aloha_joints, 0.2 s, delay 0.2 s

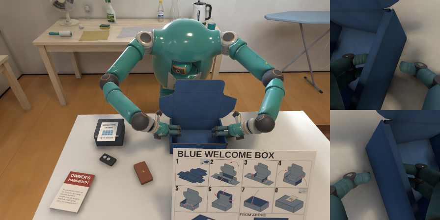R joints 89 52 -55 74 118 -85 -43, 526 -94 23, -38 58 -72, 31 81 50, 45, tips 0 -31 127, 12 31 131, -12 32 131. L joints 94 54 -63 67 -56 88 129, 537 123 23, -41 -56 -72, -27 83 -49, 46, tips 0 32 129, 12 -31 131, -12 -31 131. Torso joints 341. Base. Camera 1193 -158 734, -77 3 -64, 3 100 1
[1.644, 0.938, -1.102, 1.162, -0.976, 1.538, 2.247, 0.37, 0.000, 0.032, 0.129, 0.012, -0.031, 0.131, -0.012, -0.031, 0.131, 1.556, 0.914, -0.958, 1.283, 2.056, -1.492, -0.745, 0.36, 0.000, -0.031, 0.127, 0.012, 0.031, 0.131, -0.012, 0.032, 0.131, 0.341, 0.000, 0.000, 0.000]

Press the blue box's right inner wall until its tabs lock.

[1.626, 0.937, -1.100, 1.150, -0.972, 1.537, 2.223, 0.43, 0.000, 0.041, 0.131, 0.012, -0.031, 0.130, -0.012, -0.031, 0.131, 1.524, 0.914, -0.952, 1.273, 2.060, -1.481, -0.782, 0.45, 0.000, -0.043, 0.131, 0.012, 0.031, 0.130, -0.012, 0.032, 0.130, 0.340, 0.000, 0.000, 0.000]
